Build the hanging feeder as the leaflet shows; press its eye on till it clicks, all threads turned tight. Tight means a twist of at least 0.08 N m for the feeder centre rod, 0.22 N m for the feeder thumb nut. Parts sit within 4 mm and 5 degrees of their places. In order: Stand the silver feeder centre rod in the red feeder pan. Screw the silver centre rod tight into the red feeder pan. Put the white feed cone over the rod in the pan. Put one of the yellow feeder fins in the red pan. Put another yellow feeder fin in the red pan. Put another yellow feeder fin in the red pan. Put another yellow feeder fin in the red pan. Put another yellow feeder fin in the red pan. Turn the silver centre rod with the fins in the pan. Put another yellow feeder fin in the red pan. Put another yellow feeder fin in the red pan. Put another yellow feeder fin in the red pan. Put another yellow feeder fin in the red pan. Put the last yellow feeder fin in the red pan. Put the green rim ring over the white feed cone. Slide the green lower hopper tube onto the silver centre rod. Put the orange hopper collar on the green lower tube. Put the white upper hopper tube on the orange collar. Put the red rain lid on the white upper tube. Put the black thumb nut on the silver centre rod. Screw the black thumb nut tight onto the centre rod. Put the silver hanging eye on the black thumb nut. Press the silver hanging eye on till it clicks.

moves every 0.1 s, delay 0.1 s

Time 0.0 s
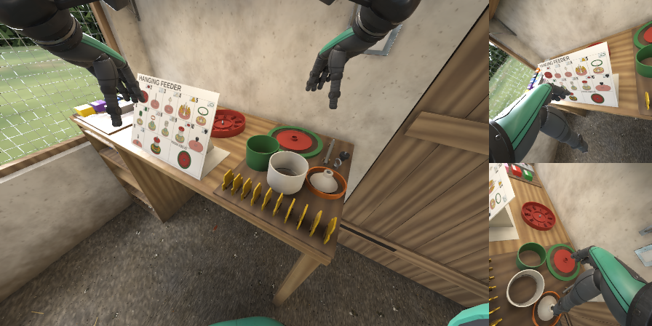C543 R551535354500600500487500599096t515488623i521606624m504606625r487607622l472604602e610494266 L443540337499600500513501401096t515512623i521394624m504394625r487393622l472396602e390531261 E493534

hold
E489507
E465523
E435543
E415556
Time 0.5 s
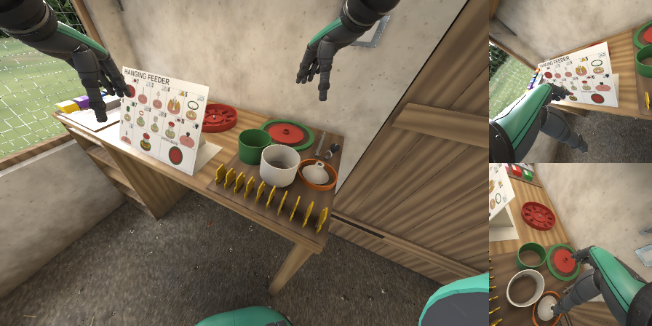C547 R536534360500600500475500597096t515488623i521606624m504606625r487607622l472604602e605492279 L431538329499600500525501403096t515512623i521394624m504394625r487393622l472396602e387529248 E486539

E417555
E441539
hold
hold
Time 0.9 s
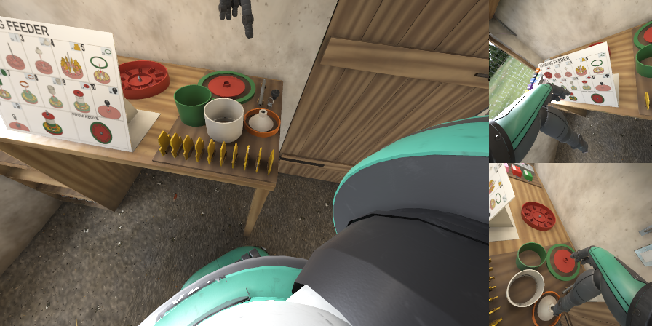C557 R498530365500600500449500586096t515488623i521606624m504606625r487607622l472604602e587489308 L406535306499600500551500414096t515512623i521394624m504394625r487393622l472396602e387526216 E469550

hold
hold
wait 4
Ri501500500m501500500r500484501l500495502
Ri502500500r500456492l502471507
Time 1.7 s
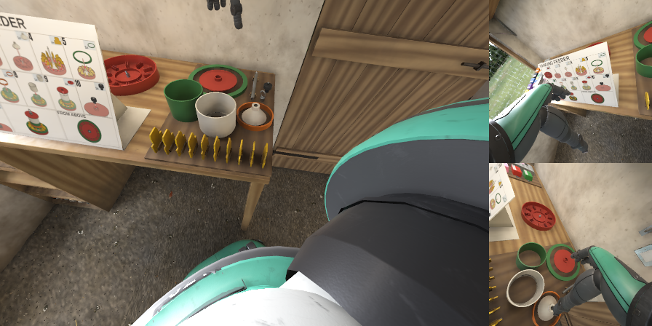C557 R496530365500600500448500585096t515488623i521606624m504606625r487606622l472604602e586489309 L405535305499600500552501415096t515512623i521394624m504394625r487393622l472396602e387526214 E469550

Ri502500500m502500500r502438465l506442491
Rr503453448l507442463
Rr502479458l505468455
Rr501497481l501493467
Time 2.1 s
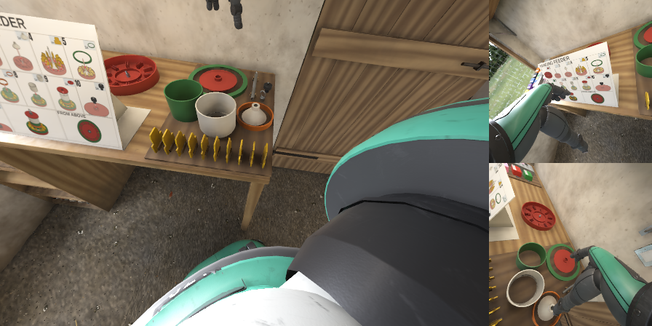C557 R496530365500600500448500585096t515488623i523606624m506606625r490540579l479539582e586489309 L405535305499600500552501415096t515512623i521394624m504394625r487393622l472396602e387526214 E469550

Rl500500490
Rr500500498l501500498
Rr500500498l501500498 Li499500500m500504500
Rr500500498l500500498 Li498500500m500524497r500516501l500505502
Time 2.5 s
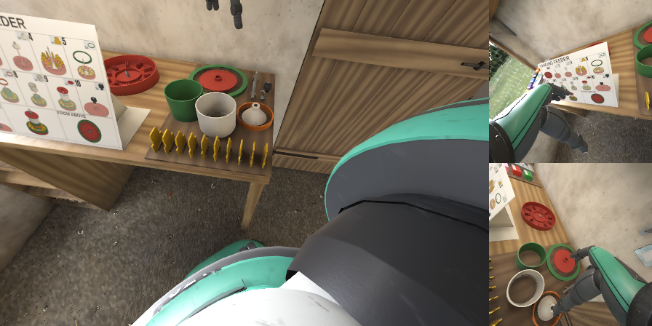C557 R496530365500600500448500585096t515488623i523606624m506606625r490539569l479538562e586489309 L405535305499600500552501415096t515512623i521394624m504394625r487393622l472396602e387526214 E469550

Rr500500498 Li496500500m501550480r500543492l502529507
Rl500501499 Li495500500m502554456r502562465l506558491
Rr500501499 Lm502533457r503547448l507558463
Rr500501499 Lm501512474l505532455
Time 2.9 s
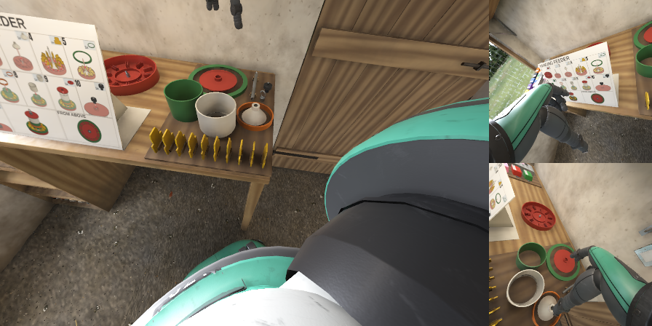C557 R496530365500600500448500585096t515488623i523606624m506606625r490539567l479539560e586489309 L405535305499600500552500415074t515512623i516395624m505451593r488451600l476443603e387526214 E469550

Ll501507470
Lm500501495l500499487
R501500500t500502500i500495501m500498500 Lt500499501i500502501r500499496
R508503502500503500500t500507501i500490501m500493500 L500502501501502498500t500493501i500507501m500500497
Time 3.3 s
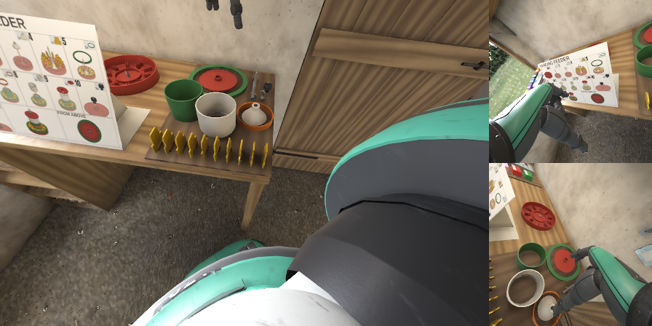C557 R496530365500600500448500585096t515488623i523605624m506606625r490540566l479539560e586489309 L405535305499600500552501415071t515512623i515396624m506456576r490460570l479461562e387526214 E469550

R517507505500508500500t500512501i501486501m500488500 L499504502501505497500t500489501i500512501
R527510507500512500500t500514501i501488500m500488500 L499506503502508494500t500486501i500512500r500500499
R535513509500515500500t500511500i500489500m500488500 L499509505503512492500i500511500
R538515510500517500500t500510500i500489500m500488500 L498512507504514490500i500511500
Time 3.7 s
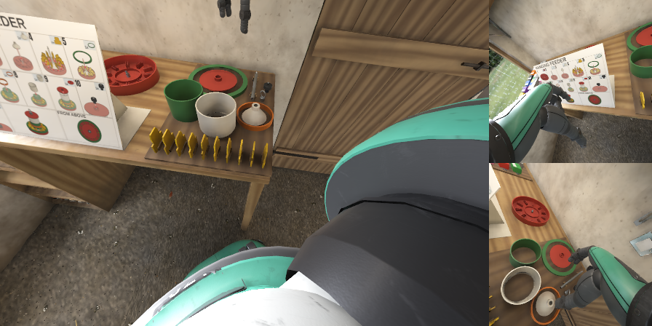C557 R505534368500600500459500591074t515502624i524589626m506593625r490540566l479539560e592492307 L405537307506600502544499410051t515499626i515410626m506456574r490460567l479461560e386529211 E469550

R538515511500517500500t500511500i500488500m500488500 L498513507504514490500t500497498i500511500
R537515511500516500500t500513500i500489500m500488500 L497512507504513490500t500492500i500511500
R537515510500516499500t500511500i500488500m500488500 L497510506504512491500t500489500i500512500
R531512508500514499500t500510500i500494500m500488500 L498508504503509493500t500489500i500512500
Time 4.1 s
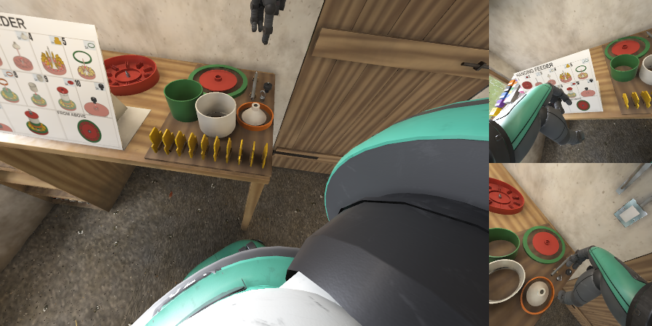C557 R521541373499600500484500599046t515516624i524575626m506578625r490540566l479539560e600499305 L404543310521598505525499403037t515492625i515424626m506456574r490460567l479461560e386534208 E469550

R523509506500510500500t500509500i500494500m500495500 L500505503502506496500t500490500i500513500
R513505504500506499500t500504500i500496500m500495500 L500502501501503498500t500490500i500506500
Rt500503500m500496500 Lt500490500i500505500
Rt500502499i500498499m500498499 Lt500489500
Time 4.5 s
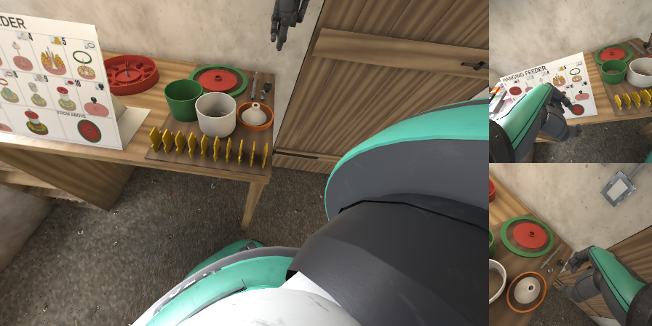C557 R530544375500600500497500600028t515524625i524567626m506569625r490540566l479539560e603501304 L404545311527596505517500401017t515479625i516436626m506456574r490460567l479461560e386536208 E469550

R500499499500500500500t501512497i499494498m500494498r500500498l500500498 Lt500497499i500506499r500500499l500499499
Rt500501500i500499500m501500500r500500499l500499500 L500500500t501486496i502516494m500500498r500500498l500499498
Rt500507499i500497500m500496500r500500499l500500499 Lt500497500i500499500m501500500r499500500l500500499
R500495500t499496501i500503501m500502501r500500501l500500501e500495499 L501495500t500494499i500502499m500501500r499500500e501499502
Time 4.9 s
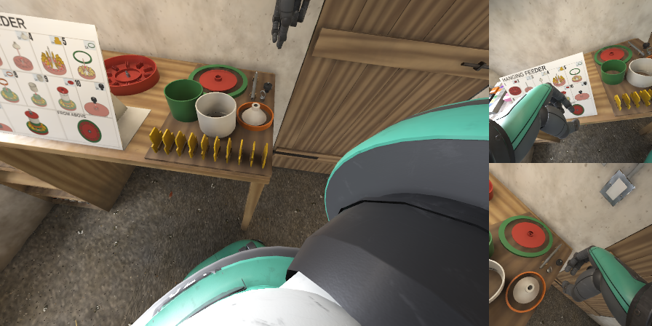C557 R530544375500600500497500600019t516530623i523564625m506565625r490540565l479539559e603501304 L404545311527596505517500401000t516467623i517448623m506456573r490460565l479461559e386536208 E469550

R500487499e500485497 L501487499t501488496i502509496m500500498r500500498l500500498e503498505
R500478499e499475495 L501479498t499501501i499495501m500500501r501500500l500500501e505494507
R501474498t500498501e498472495 L500474498t499505502r500500501e506491508
R501476499e499474496 L500476499m500500502e506490508
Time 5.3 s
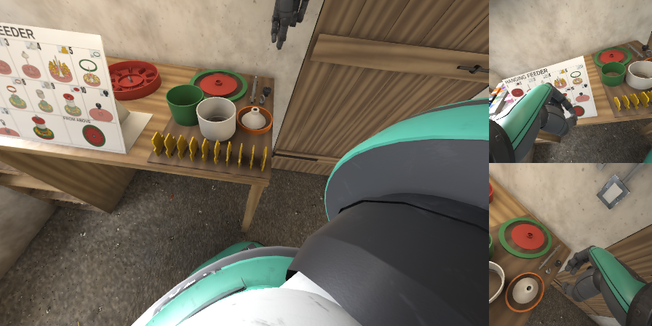C556 R529543377500600500497500600023t515528624i523566625m506566625r490540566l479539560e601498305 L403544312527596505517500401000t515463623i517445624m506457573r490460565l478461559e387539213 E469550

R500480500e499475497 L500480500e506489506
R499482501e499475497 L500482501e506487504
R499482501e498475497 L500482501e506487504
R500483500e498476498 L500483500e506489505
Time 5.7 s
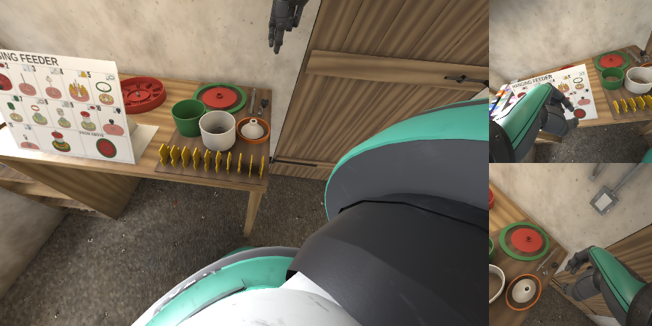C555 R526543380500600500497500600024t515527625i523566625m506566625r490540566l479539560e598497307 L401544315527596505517500402005t515468624i515439625m506456575r490460566l478461560e388543218 E469550

R500487500e499478499 L499487500e506491504
Re499484500 Le506496503
L499500501
L500502501
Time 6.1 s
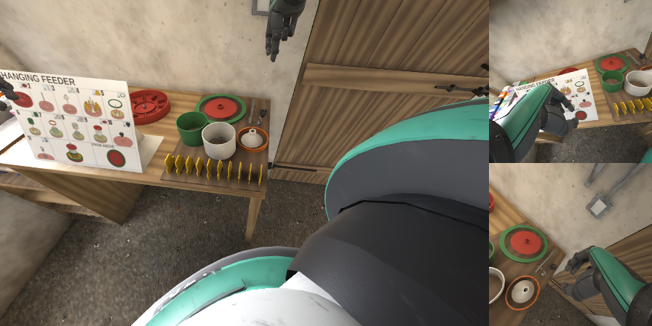C554 R525547383500600500497500600024t515527625i523566625m506566625r490540566l479539560e596498309 L399548317527596505517500402005t515468624i515439625m506456575r490460566l478461560e388550221 E469550

hold
hold
R500498500
R502498500
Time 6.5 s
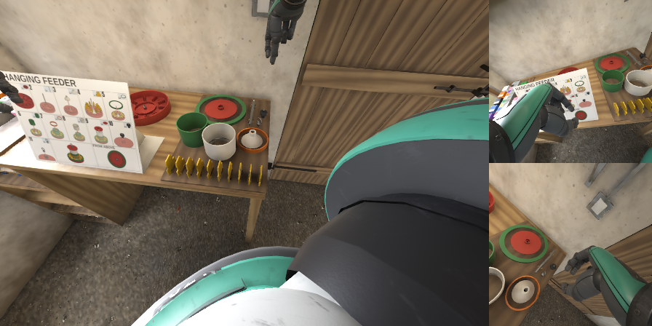C554 R525547382500600500497500600024t515527625i523566625m506566625r490540566l479539560e596498309 L399548317527596505518500402005t515468624i515439625m506456575r490460566l478461560e389549221 E469550

R507499503500502501500
R515500506500506501500
R524500510500509502500e508505495
R533501513500512503500e511508493
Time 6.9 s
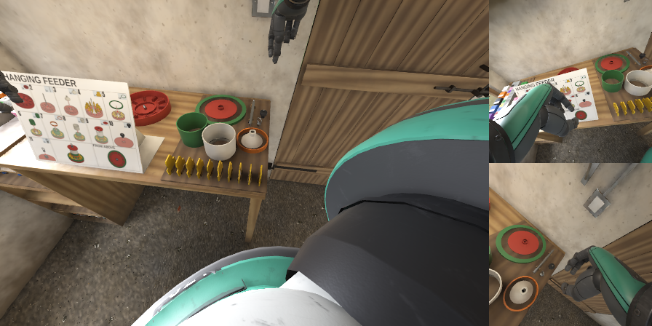C554 R529547384499600500503500600024t515527625i523566625m506566625r490540566l479539560e599500308 L399548317527596505518500402005t515468624i515439625m506456575r490460566l478461560e388549221 E469550

R542504514500515503500e514512493
R548508513499517503500e516515492
R551512513498519504500e516517492
R553519511497520505500e516522493
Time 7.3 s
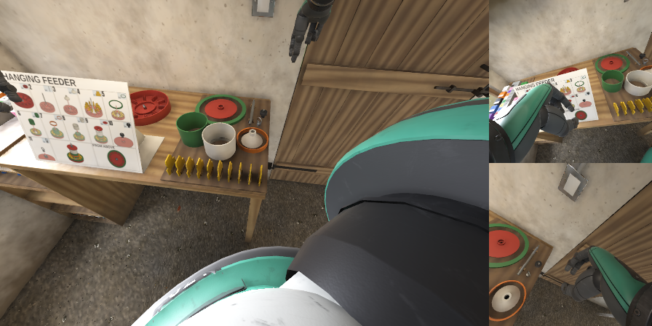C554 R548549390493600500525502597024t515527625i523566625m506566625r490540566l479539560e605507304 L399547317527596505518500402005t515468624i515439625m506456575r490460566l478461560e388549221 E469550

R552525509497521505500e516527494
R549532507496521505500e513530497
R542539504494520504500e509532500
R533544502493519503500e505533503
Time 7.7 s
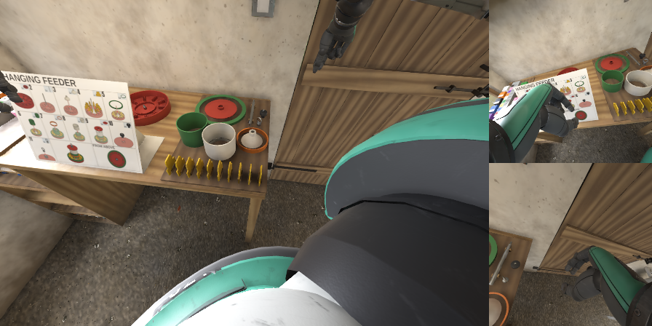C554 R569562394483599498553511584024t515527625i523566625m506566625r490540566l479539560e611520303 L399548317527596505518500402005t515468624i515439625m506456575r490460566l478461560e388549221 E469550

R523547501493518503500e501534507
R512548501493516502500e496533512
R501546501493513499500e492533515
R493543501493511497500e487529518
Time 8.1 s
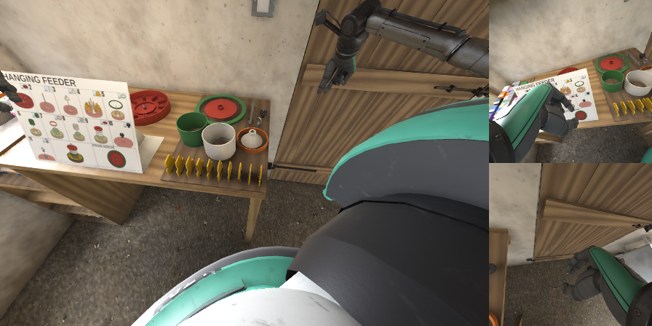C554 R577582395478597492572522566024t515527625i523566625m506566625r490540566l479539560e609534307 L399547317527596505518500402005t515468624i515439625m506456575r490460566l478461560e388549221 E469550

R486534503494509496500e482523520
R481527505496507495500e480518520
R478522505498506493500e478512521
R478513507500504492500e477507521
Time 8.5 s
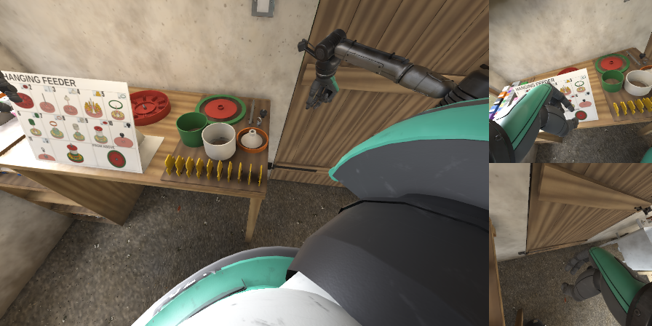C554 R571597396482597487581522555024t515527625i523566625m506566625r490540566l479539560e601542316 L399548317527596505518500402005t515468624i515439625m506456575r490460566l478461560e388549221 E469550

R479506509501503491500e477504519
R481501509502503491500e478500517
R483496509503502491500e480499514
R486493509504501492500e482496513
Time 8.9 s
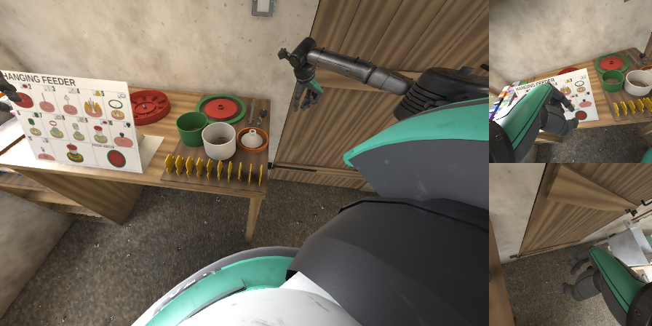C554 R563599400495599489586510550024t515527625i523566625m506566625r490540566l479539560e591542323 L399547317527596505518500402005t515468624i515439625m506456575r490460566l478461560e388549221 E469550

R489492508504501493500e485495510
R492492507503501494500e488496507
R495493505503501496500e491496506
R497495503502501498500
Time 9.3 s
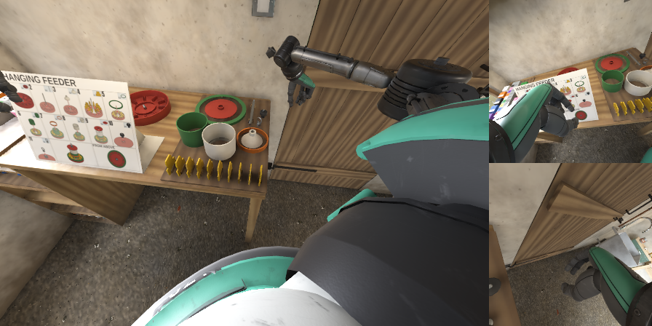C554 R558596404505600494587499549024t515527625i523566625m506566625r490540566l479539560e586541327 L399548317527596505518500402005t515468624i515439625m506456575r490460566l478461560e388549221 E469550

hold
R500500500500500499500
R500500500
hold
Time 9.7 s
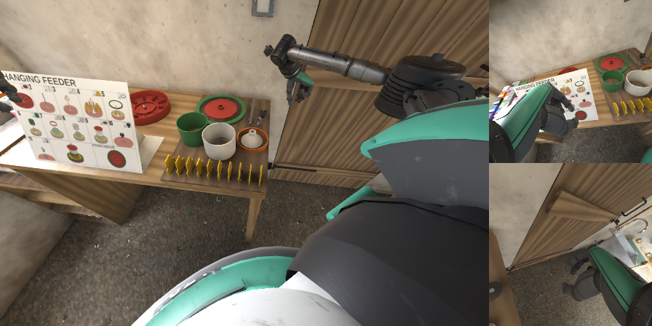C554 R558595405507600496587496549024t515527625i523566625m506566625r490540566l479539560e585540327 L399548317527596505518500402005t515468624i515439625m506456575r490460566l478461560e388549221 E469550

hold
B502503498
B505509493
B511518485
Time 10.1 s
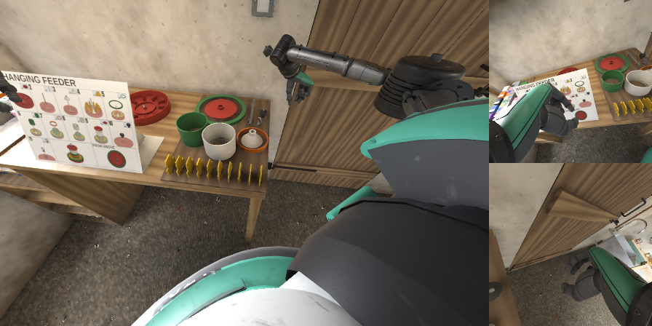C554 R558595405506600495587497549024t515527625i523566625m506566625r490540566l479539560e584540327 L399547317527596505518500402005t515468624i515439625m506456575r490460566l478461560e387549222 E469550

B516526479
B521534473
B525540468
B529545462
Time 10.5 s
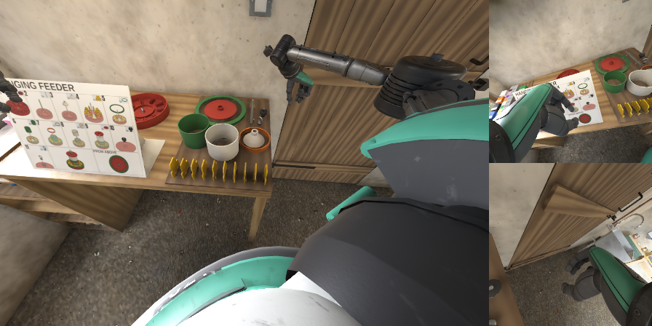C554 R558595405506600495587497549024t515527625i523566625m506566625r490540566l479539560e583540326 L399547317527596505518500402005t515468624i515439625m506456575r490460566l478461560e385549223 E469550

B532549458
B534553456
B536556454
B537557453
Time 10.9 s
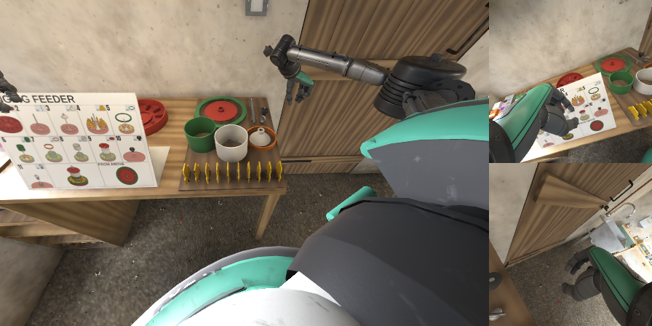C554 R558595405506600495587497549024t515527625i523566625m506566625r490540566l479539560e583540326 L399547317527596505518500402005t515468624i515439625m506456575r490460566l478461560e384549224 E469550

B537557453
B536555454
B534553456
B531549459
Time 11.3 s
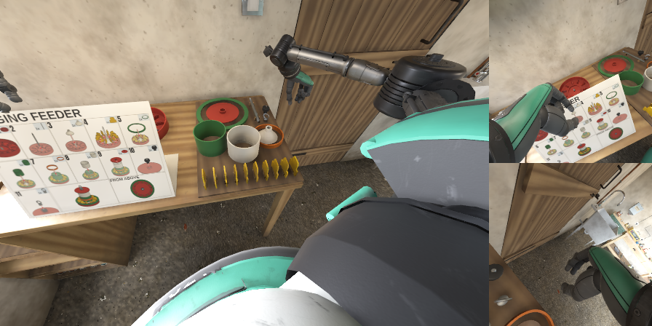C554 R558595405507600496587496549024t515527625i523566625m506566625r490540566l479539560e584540326 L399548317527596505518500402005t515468624i515439625m506456575r490460566l478461560e386549223 E469550

B528544463
B524539468
B520533474
B515525480
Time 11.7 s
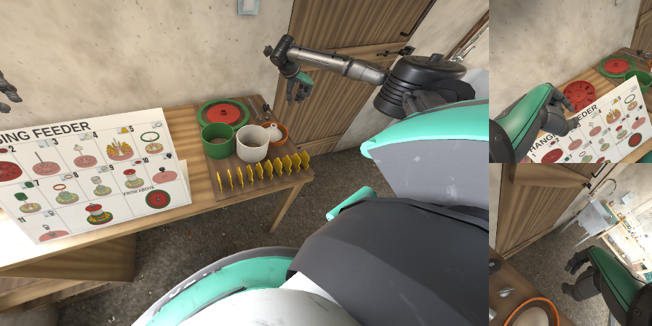C554 R558595405507600495587496549024t515527625i523566625m506566625r490540566l479539560e585540326 L399548317527596505518500402005t515468624i515439625m506456575r490460566l478461560e387549222 E469550

B510516486
B505508493
B504504497
B508507497
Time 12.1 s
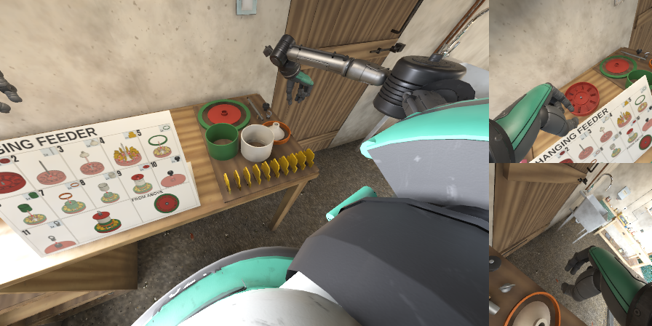C554 R558595405507600495587496549024t515527625i523566625m506566625r490540566l479539560e586540327 L399548317527596505518500402005t515468624i515439625m506456575r490460566l478461560e389549221 E469550

B516513495
B523519493
B529524492
B533527491
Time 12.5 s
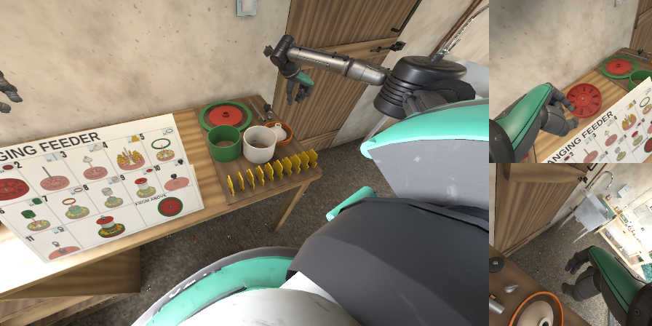C554 R558595405506600496587497549024t515527625i523566625m506566625r490540566l479539560e582541328 L399547317527596505518501402005t515468624i515439625m506456575r490460566l478461560e385549223 E469550

R499500500500500500500 B534528490
B533527489
B530524490
B525520492
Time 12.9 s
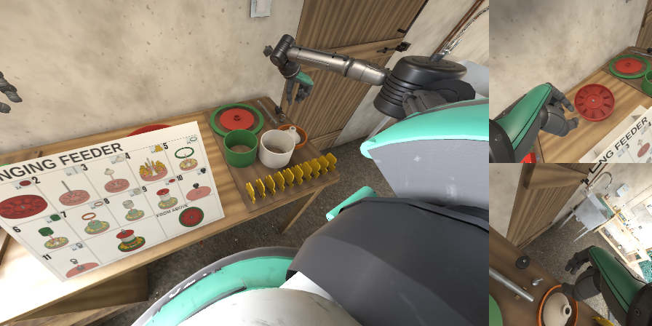C554 R558595405507600496587496549024t515527625i523566625m506566625r490540566l479539560e584540327 L399548317527596505518500402005t515468624i515439625m506456575r490460566l478461560e387549222 E469550

B518515494
B511510497
hold
B501500500
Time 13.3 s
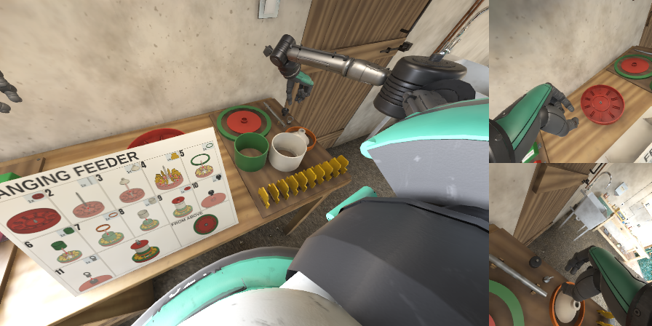C554 R558595404507600495587496549024t515527625i523566625m506566625r490540566l479539560e586540327 L399548317527596505518500402005t515468624i515439625m506456575r490460566l478461560e389549221 E469550

B501500499
B502502499
R498500501 B503503499
B504503499
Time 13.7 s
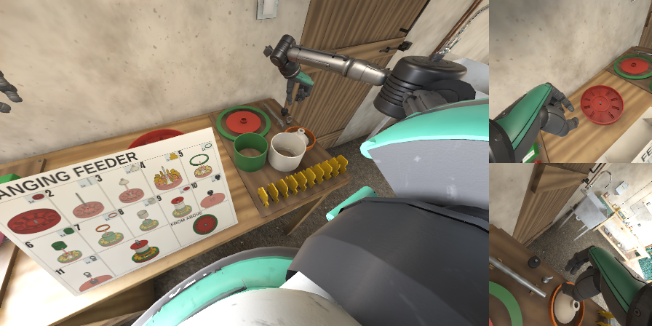C554 R558595405506600496587497549024t515527625i523566625m506566625r490540566l479539560e584540327 L399547317527596505518500402005t515468624i515439625m506456575r490460566l478461560e387549221 E469550

B504503499
B504504499
B505504498
B506504498
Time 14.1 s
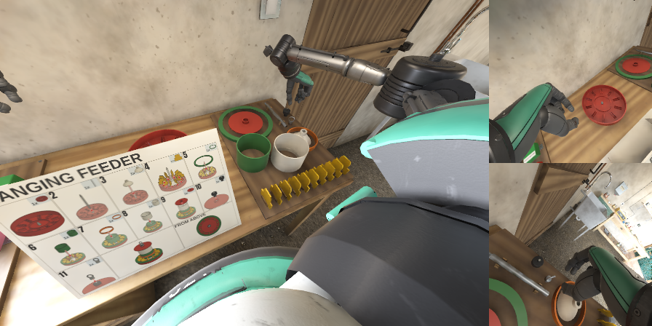C554 R558595405506600496587497549024t515527625i523566625m506566625r490540566l479539560e585540327 L399547317527596505518500402005t515468624i515439625m506456575r490460566l478461560e388549222 E469550

B506505498
B506506498
B507506498
B508506498
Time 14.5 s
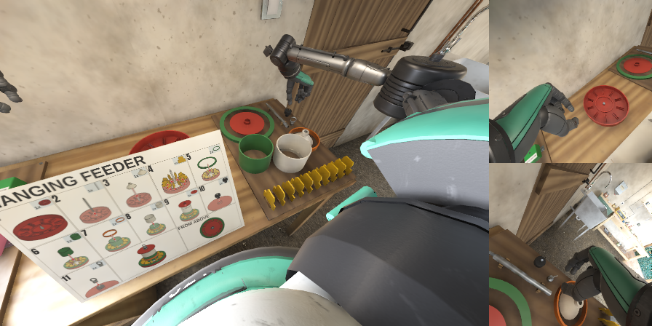C554 R558595405506600495587497549024t515527625i523566625m506566625r490540566l479539560e585540327 L399548317527596505518500402005t515468624i515439625m506456575r490460566l478461560e388549221 E469550

B508506498
B508507497
B508507497
B508507497
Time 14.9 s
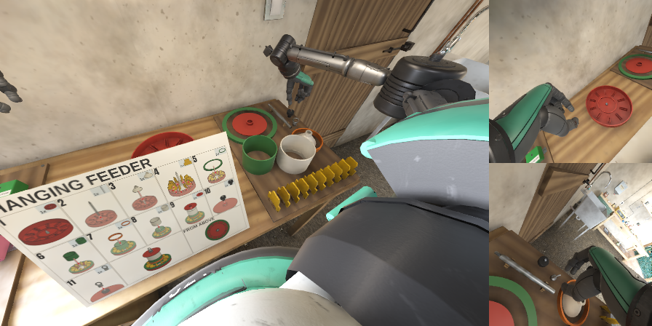C554 R558595405506600495587497549024t515527625i523566625m506566625r490540566l479539560e585540327 L399547317527596505518500402005t515468624i515439625m506456575r490460566l478461560e388549221 E469550

B508507498
B508507498
B508506498
L500500500 B508506497
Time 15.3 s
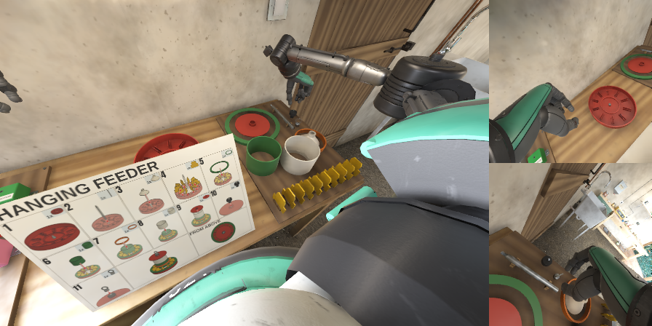C554 R558595405506600496587496549024t515527625i523566625m506566625r490540566l479539560e585540327 L399547317527596505518500402005t515468624i515439625m506456575r490460566l478461560e388549222 E469550

B508506497
B508507498
B507506498
B507506498
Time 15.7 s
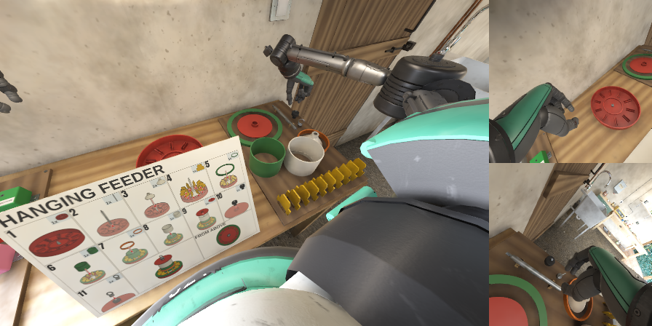C554 R558595405506600495587497549024t515527625i523566625m506566625r490540566l479539560e585540327 L399548317527596505518500402005t515468624i515439625m506456575r490460566l478461560e388549221 E469550

B506505498
B506505498
B505504498
B505504499
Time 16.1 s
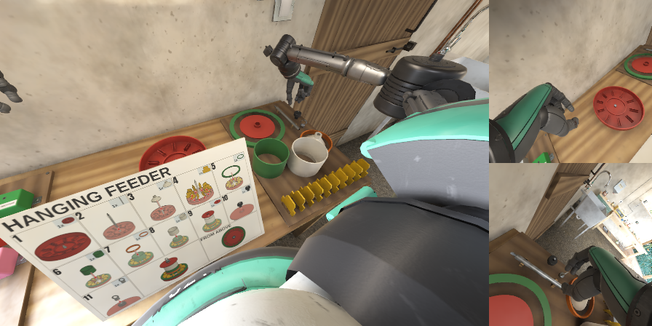C554 R558595405506600496587497549024t515527625i523566625m506566625r490540566l479539560e585540327 L399548317527596505518500402005t515468624i515439625m506456575r490460566l478461560e388549221 E469550

B504503499
B504503499
B503503499
hold
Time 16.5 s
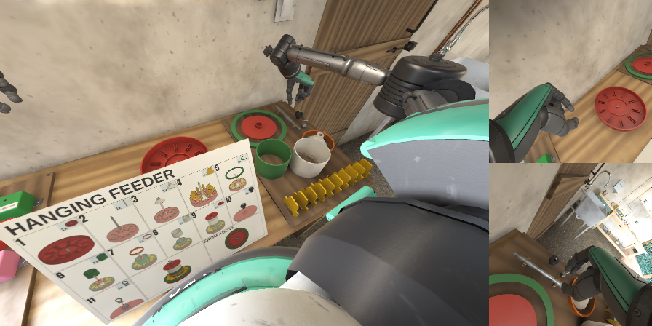C554 R558595405506600496587497549024t515527625i523566625m506566625r490540566l479539560e585540327 L399548317527596505518500402005t515468624i515439625m506456575r490460566l478461560e388549221 E469550

B501501499
hold
hold
hold
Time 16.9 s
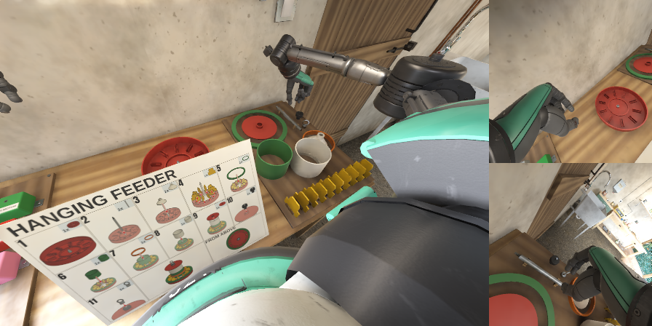C554 R558595405506600496587497549024t515527625i523566625m506566625r490540566l479539560e585540327 L399548317527596505518500402005t515468624i515439625m506456575r490460566l478461560e388549221 E469550

hold
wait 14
R505496510
R508496521500501500500
R504513526
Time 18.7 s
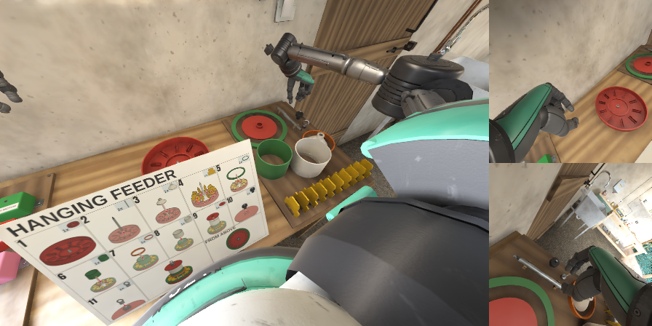C554 R560594409506600495588497548024t515527625i523566625m506566625r490540566l479539560e583540329 L399547317527596505518500402005t515468624i515439625m506456575r490460566l478461560e388549221 E469550

R497533526
R493541522500500500500
R492539517
R494530510
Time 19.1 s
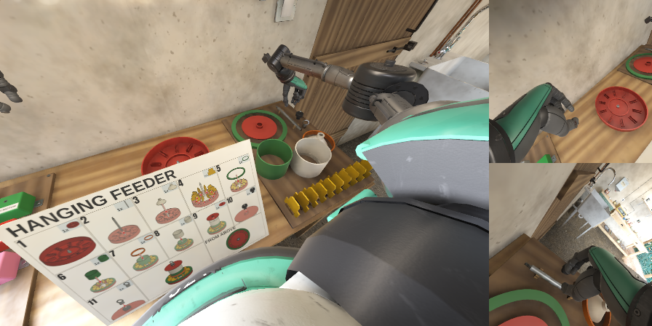C554 R558609419506600494588498548024t515527625i523566625m506566625r490540566l479539560e568547332 L399548317527596505518500402005t515468624i515439625m506456575r490460566l478461560e388549221 E469550

R497521504
R499510502
hold
R500500500
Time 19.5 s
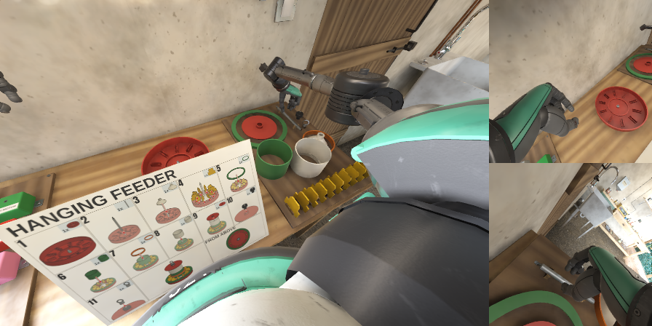C554 R557615420506600495588497548024t515527625i523566625m506566625r490540566l479539560e564550333 L399548317527596505518500402005t515468624i515439625m506456575r490460566l478461560e388549221 E469550

hold
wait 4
R500507500501501501500
R500515500
R500517500
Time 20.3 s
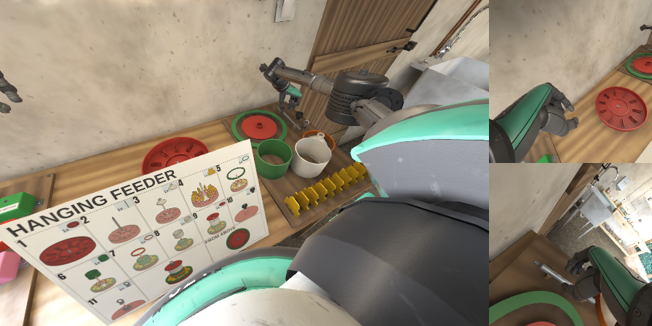C554 R557617420505600496588497547024t515527625i523566625m506566625r490540566l479539560e563551333 L399548317527596505518500402005t515468624i515439625m506456575r490460566l478461560e388549221 E469550

R500515499
R500509499
hold
hold
